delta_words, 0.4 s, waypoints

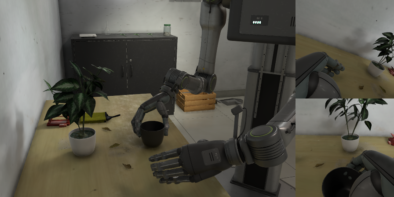R 19 461 927, 4 82 -57, -100 0 -8, 79, tips 18 5 148, 25 102 149, 4 101 149, -15 96 144, -33 98 130. L 81 403 667, -40 53 75, 89 0 47, 114, tips 18 13 147, 25 -124 148, 5 -124 149, -15 -125 145, -33 -123 122. Camera 1246, 0 33 94, 100 -1 0

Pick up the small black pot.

R right 49 up 19 near 135 ccw 26 close 14t500510500i500493500m500496500r500500500l500500500 L right 0
